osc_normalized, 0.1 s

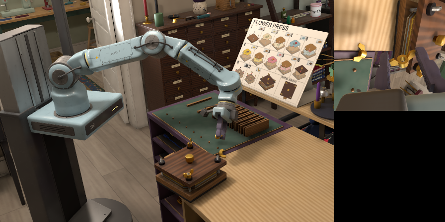R 743 -35 94, 3 -64 -76, -5 -76 64, 37. Base. Camera 1143 -1207 788, -42 80 -42, 90 42 -10

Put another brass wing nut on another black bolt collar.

[0.032, -0.054, 0.015, -0.042, -0.073, -0.059, 0.23, 0.000, 0.000, 0.000]
